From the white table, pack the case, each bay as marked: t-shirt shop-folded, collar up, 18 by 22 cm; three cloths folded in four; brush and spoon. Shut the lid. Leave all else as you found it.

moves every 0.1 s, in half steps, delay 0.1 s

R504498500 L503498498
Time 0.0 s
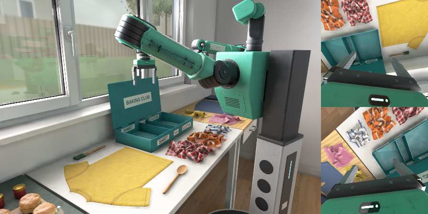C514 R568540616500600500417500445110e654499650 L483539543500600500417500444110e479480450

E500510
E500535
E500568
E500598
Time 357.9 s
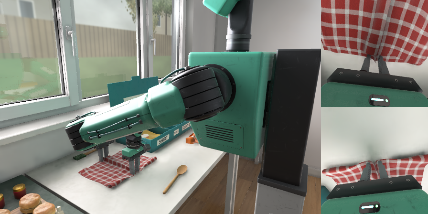C514 R473634474500600500442500418023e531558545 L429633506500600500442500418023e441562415

hold
R503506500502500499494 L503506498500500500494
hold
hold
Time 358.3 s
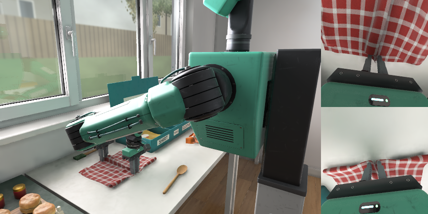C514 R473634474500600500442500418018e531558545 L429633506500600500442500418018e441562415

L502508499
R503506500500502500495 L502508499502500499495
L503506498
R502506503500500500495 L503506498499500498495
hold
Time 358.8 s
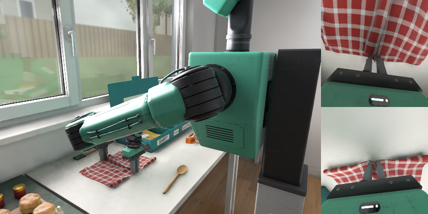C514 R473634474500600500442500419009e531558545 L429633506500600501442501418008e441562415

L503508500
hold
R501506502500500497497 L503506500500500500497
hold
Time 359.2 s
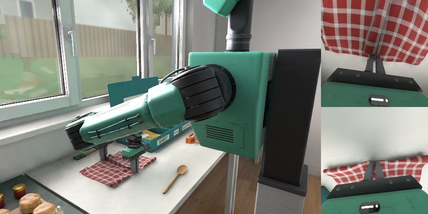C514 R473634474500600500442500418004e531558545 L429633506500600500442500418003e442562415

hold
L503508498
hold
hold
L503506500
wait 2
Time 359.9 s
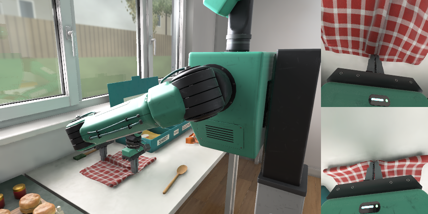C514 R473634474500600500442500418004e531558545 L429633506500600500442500419003e442562415

L503508498
hold
hold
hold
hold
hold
hold
hold
hold
L502506499
hold
L503508498
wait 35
R502498503 L503498498
R502488503 L503490498
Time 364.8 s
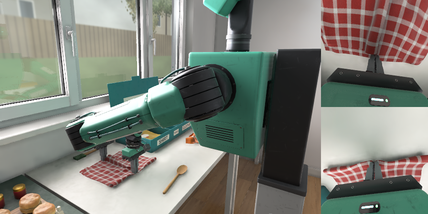C514 R473634474500600500442500418003e531558545 L429633506500600500442500419003e441562415

R503480500500500500495 L504480499
R503474498 L504472499
R502472499 L503470498
R500470500 L503470498
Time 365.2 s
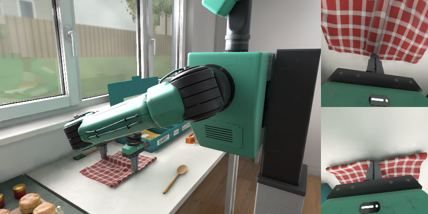C514 R473630475501600500442500418002e531557546 L429630506500600500442500418003e441561414

R501466502 L502468499
R503462500 L502464499
R503458500 L503458500501500502500
R502456503e499474508 L504456502
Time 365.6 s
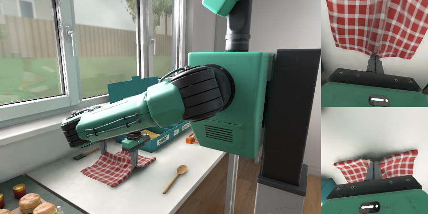C514 R473622475500600500442500418002e531552547 L430622506500600500442500418003e439557413

R503452505e501472512 L505452504501500502500
R506450505e501472512 L506448505502500503500
R509446509 L507446510
R508444511 L508444511501500502500e496470512
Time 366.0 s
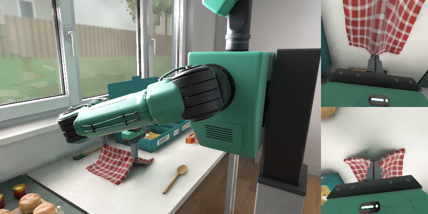C514 R474612476500600500442500418002e531546550 L430612507498600502442500419003e437553413

R509446516500502500500 L512444516502500503500
R514446520 L514446520
R516448526 L516448526502500503500
R515448528 L515448528502500503500
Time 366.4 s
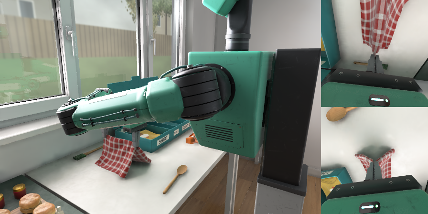C514 R476600480500600500442500419002e534539554 L433600511497600503442500418003e437547417

R513448525 L513448525502500503500
R508446521 L509448523502500503500
R504450519 L503450518502500503500
R502452516 L500452514502500503500
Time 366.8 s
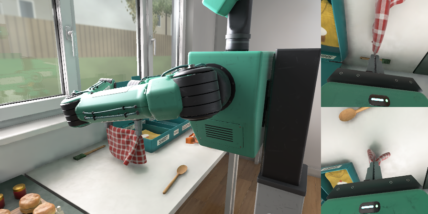C514 R478589486500600500441500419002e537534558 L435589517494600505442500418003e438541421

R500456514 L499454516502500503500
R498458514e505472507 L498456514502500503500e504470519
R496460512 L496460512502500503500
R495464511 L495462511502500503500
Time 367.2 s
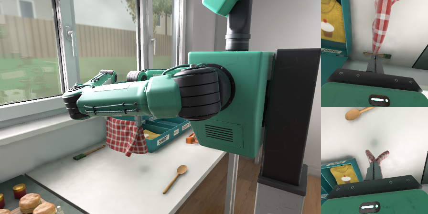C514 R478579490500600500441500419002e539528560 L434579520492599506442500418003e438535424

R494468509 L495466511502500503500
R496470508 L496470508
R495472506 L495474506501500502500
R496476505 L493474505501500502500
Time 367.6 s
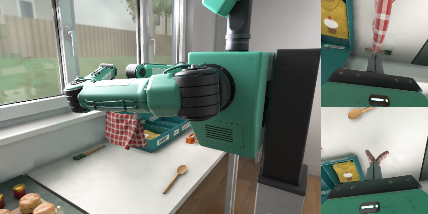C514 R476572492500600500441500419002e539525560 L433573522490599507442500419003e439532426

R495476503 L495476503502500503500
R495478503 L498478504
R498486501 L498486501
hold
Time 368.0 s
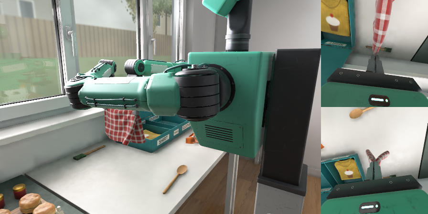C514 R475568493500600500442500419002e539523560 L431568524489599508442500419003e439530427

hold
hold
hold
hold
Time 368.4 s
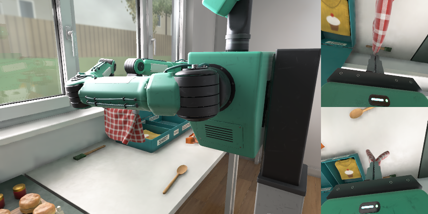C514 R475568493500600500442500419002e539523560 L431568524489599508442500419003e439530427

R500500497
hold
hold
R503498498
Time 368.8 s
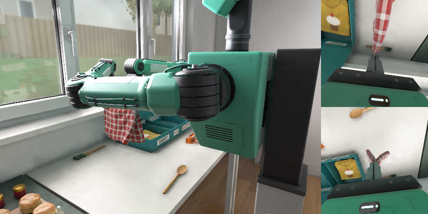C514 R475568493500600500442500419002e539523560 L431568524489599508442500419003e439530427

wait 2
L502498499
R500498497
R498498494 L498498494 B500499499
R495498489500498500500 L494498487 B500498497
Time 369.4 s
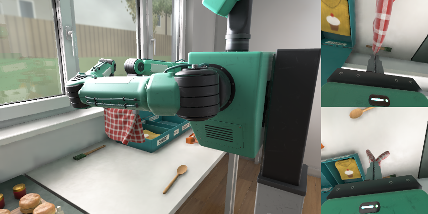C514 R475568493500600500441500419002e539523560 L431568524489599508442500419003e439530427

R493498483 L491498480500498500500 B500496495
R489498478501496502500 L486498473500496500500 B501494493
R485498472501496502500 L480498465500496500500 B501492491
R478498466500496500500 L475498459500496500500 B501490489
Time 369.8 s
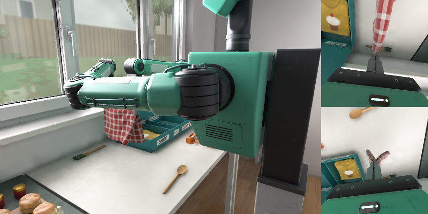C514 R475568493500600501442501419002e538523559 L431568523489599508442500419003e438531427

R477500462500496500500 L470498453500494500500e479498458 B500488487
R475498456498494501500 L468496447500494500500 B501487486
R474498452498492501500 L468496442500494500500 B501486484
R471498449500492500500e458496462 L465500439500492500500 B501485483
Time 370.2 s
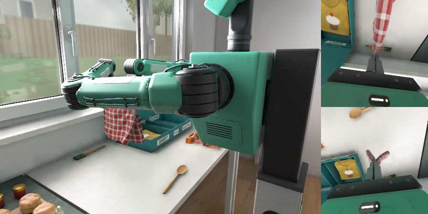C514 R475568493500600500442500419002e539523559 L431568523489599509442501419003e436531427

R467500447500494500500e456494458 L460500437498492501500 B501485482
R468498446501494502500e455496455 L459496435498494501500 B501485482
R467498446501492502500e457502455 L460498434500494500500 B501484482
R468496448498492501500e458500455 L462498435500492500500 B501484482
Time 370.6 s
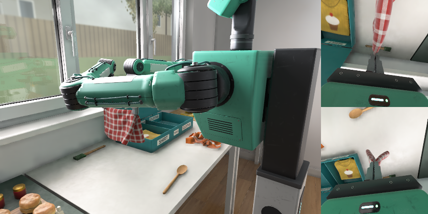C514 R474568493500600501442501419002e541522557 L431568523488599508442500419003e435532427

R471498450499494501500e461500457 L465498440500492500500 B501485482
R474500451500494500500 L465498442499494499500 B500485483
R474498453500494500500 L467498445499494499500 B500486485
R475496457499494501500 L470496449500494500500 B501488486
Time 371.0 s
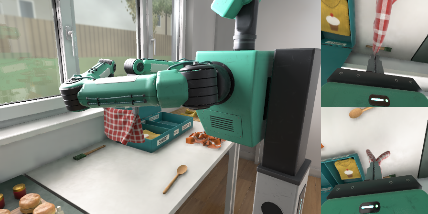C514 R475568493501600500442501419002e543521555 L431568523489599508442500419003e435532427

R479498465500494503500 L473496456500494500500 B501489487
R481500470 L477498463 B501490489
R487498476500496500500 L482500469499496501500 B501492491
R491496480 L489498476 B500494493
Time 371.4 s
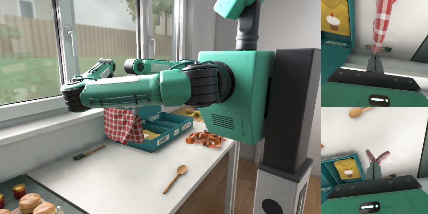C514 R475568493500600500442500419002e545521554 L431568524489599508442500419003e436533428

R495498487 L492498485 B500496496
R500498492 L498496490
hold
hold
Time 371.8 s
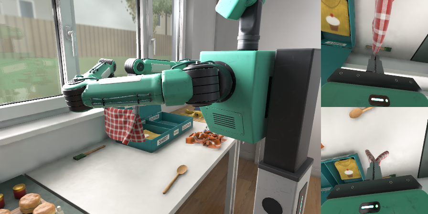C514 R475568493500600500442500419002e545521553 L431568523489599508442500419003e436533428

hold
hold
hold
B501496500
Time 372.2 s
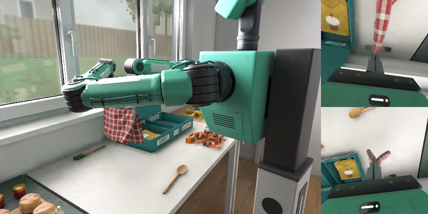C514 R475568493500600500442500419002e545521554 L431568523489599508442500419003e436533428

B504488500
B507479500
B509470500
R506498505 B511461500
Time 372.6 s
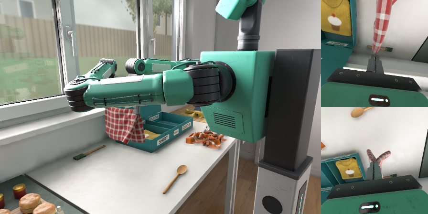C514 R478568498500600500442500419002e550521562 L434568529489599508442500419003e441533436

B513454500
B516448500
B517443500
B518439500
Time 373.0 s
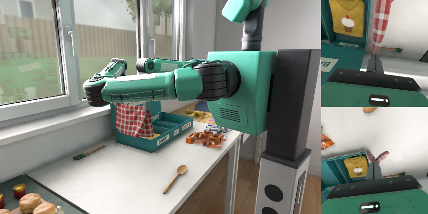C514 R489568517500600500442500419002e562521581 L446568548489599508442500419003e452533456

B519436500
B520434500
B520434500
B520436500
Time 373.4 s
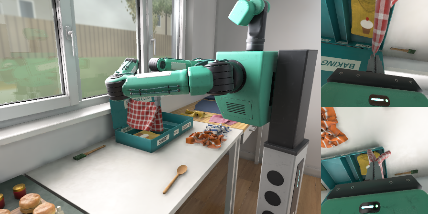C514 R504568543500600500442500419002e577521607 L461568573489599508442500419003e468533481

B519438500
B517441500
B515448500
B514454500
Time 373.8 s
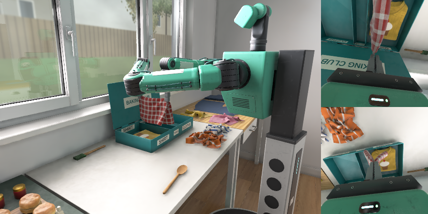C514 R518568567500600500442500419002e590521629 L475568597489599508442500419003e481533504

B512460500
B509468500
B507477500
B505486500
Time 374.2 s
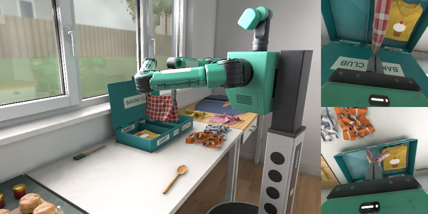C514 R527568581500600500442500419002e598521642 L484568612489599508442500419003e489533517

hold
hold
hold
hold
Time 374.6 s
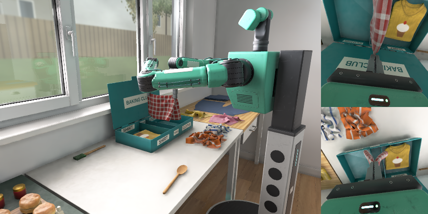C514 R528568583500600500442500419002e598521644 L484568614489599508442500419003e489533518

hold
hold
L503498500
hold
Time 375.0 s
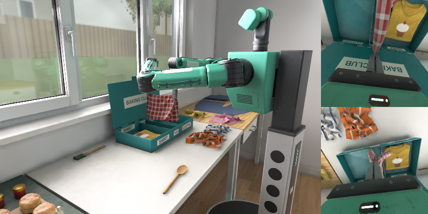C514 R528568583500600500442500419002e599521644 L484568614489599508442500419003e489533518

hold
hold
hold
hold
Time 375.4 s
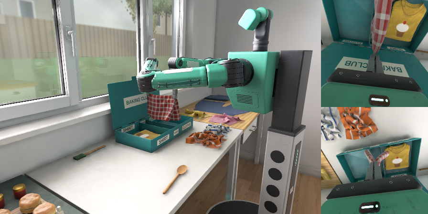C514 R528568583500600500442500419002e598521644 L484568613489599508442500419003e489533518

hold
hold
hold
hold
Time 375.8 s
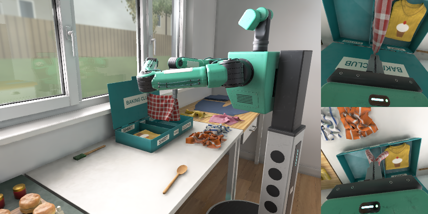C514 R528568583500600500442500419002e598521644 L484568613489599508442500419003e489533518

hold
hold
hold
hold
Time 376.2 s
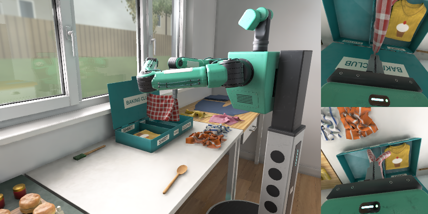C514 R528568583500600500442500419002e598521644 L484568613489599508442500419003e489533518

hold
hold
hold
hold
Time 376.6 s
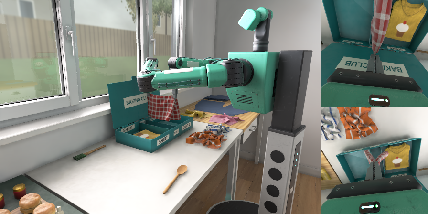C514 R528568583500600500442500419002e598521644 L484568613489599508442500419003e489533518

hold
hold
hold
hold
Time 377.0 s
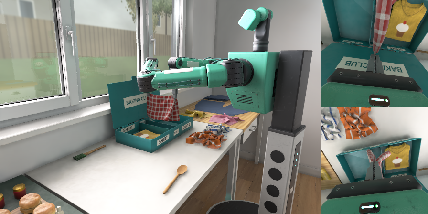C514 R528568583500600500442500419002e598521644 L484568613489599508442500419003e489533518

hold
hold
hold
hold
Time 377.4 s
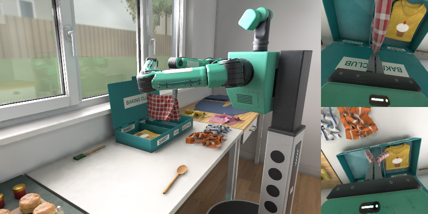C514 R528568583500600500442500419002e598521644 L484568613489599508442500419003e489533518

hold
hold
hold
hold
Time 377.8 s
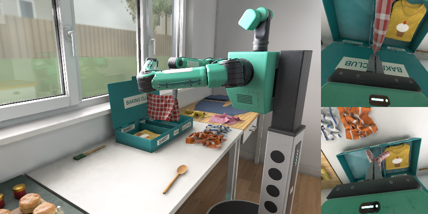C514 R528568583500600500442500419002e598521644 L484568613489599508442500419003e489533518

hold
hold
hold
hold
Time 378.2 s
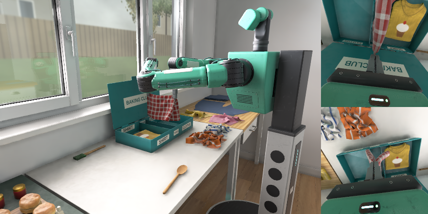C514 R528568583500600500442500419002e598521644 L484568613489599508442500419003e489533518

hold
hold
hold
hold
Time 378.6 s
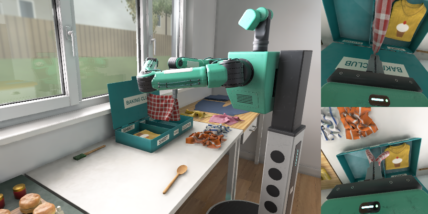C514 R528568583500600500442500419002e598521644 L484568613489599508442500419003e489533518

hold
hold
hold
hold
